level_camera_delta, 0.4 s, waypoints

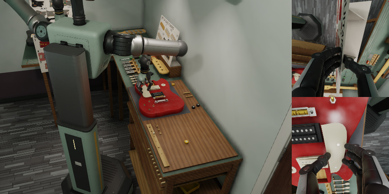R 7 1042 1537, -2 100 -1, -96 -2 -29, 40, tips 0 -35 145, 23 19 147, 0 23 146, -23 10 147. L -600 721 1794, -3 100 7, -42 -8 91, 0, tips 0 9 144, 23 -6 146, 0 -6 146, -23 -6 146. Base. Camera 1122, 1 59 81, 100 -2 0

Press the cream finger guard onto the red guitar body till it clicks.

R500507500500500500486t500506499i500497499m500500500r500495498 L500499500500500500500t500478487i500514493m500513493r500515492 B500500500
